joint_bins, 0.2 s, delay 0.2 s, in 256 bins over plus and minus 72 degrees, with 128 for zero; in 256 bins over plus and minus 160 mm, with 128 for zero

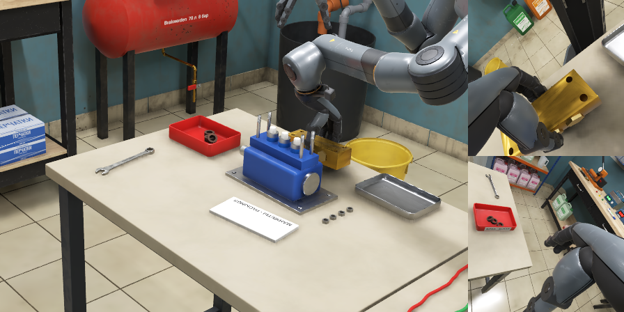R joints 9 10 -18 135 -2 -106 22, 482 -174 262, 0 0 -100, 100 0 0, 96, tips 17 -13 122, 29 106 123, 6 107 125, -18 107 121. L joints 41 45 -62 103 82 -78 -78, 442 96 44, 14 14 -98, 71 68 20, 52, tips 17 -12 124, 27 -80 125, 6 -82 125, -16 -81 121. Torso joints 740. Base. Camera 634 1745 787, 0 -90 -43, -100 -3 5

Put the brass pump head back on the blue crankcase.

128 128 128 128 128 128 128 255 128 128 128 128 128 128 128 128 128 128 128 128 131 132 134 134 135 122 133 96 128 128 128 128 128 128 128 128 128 128 128 128 128 128 128 128
